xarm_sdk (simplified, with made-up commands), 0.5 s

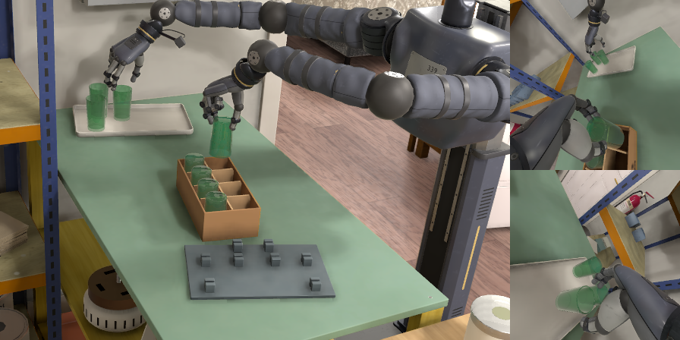R 604 -655 917, 9 -28 -96, 95 32 0, 63, tips 14 7 124, 24 86 126, 6 86 125, -10 40 66, -21 39 60. L 545 -196 986, 0 0 -100, -42 91 0, 40, tips 15 -18 124, 24 -74 125, 6 -73 125, -10 -43 56, -22 -42 51. Base. Camera 1432 1296 1771, -49 -74 -46, -85 51 9
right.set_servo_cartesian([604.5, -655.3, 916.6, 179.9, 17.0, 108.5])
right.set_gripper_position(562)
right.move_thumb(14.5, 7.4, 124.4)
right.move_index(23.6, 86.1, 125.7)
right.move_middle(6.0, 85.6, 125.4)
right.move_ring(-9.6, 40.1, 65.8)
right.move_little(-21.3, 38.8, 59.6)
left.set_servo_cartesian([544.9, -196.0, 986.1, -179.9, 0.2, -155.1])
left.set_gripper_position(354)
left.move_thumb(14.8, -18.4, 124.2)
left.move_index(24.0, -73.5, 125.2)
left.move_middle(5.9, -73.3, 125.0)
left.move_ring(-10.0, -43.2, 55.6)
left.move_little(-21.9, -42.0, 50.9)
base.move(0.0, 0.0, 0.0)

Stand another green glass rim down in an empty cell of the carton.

right.set_servo_cartesian([605.0, -655.3, 891.5, 179.9, 17.0, 108.5])
right.set_gripper_position(549)
right.move_thumb(15.0, 9.4, 124.4)
right.move_index(23.6, 84.7, 125.7)
right.move_middle(6.0, 83.6, 125.5)
right.move_ring(-9.8, 40.0, 65.0)
right.move_little(-21.0, 39.2, 59.7)
left.set_servo_cartesian([545.0, -196.3, 964.2, -179.6, -0.8, -155.6])
left.set_gripper_position(226)
left.move_thumb(16.8, -38.3, 120.2)
left.move_index(22.7, -62.8, 123.2)
left.move_middle(5.9, -64.1, 122.2)
left.move_ring(-10.3, -42.6, 55.7)
left.move_little(-21.5, -42.0, 51.1)
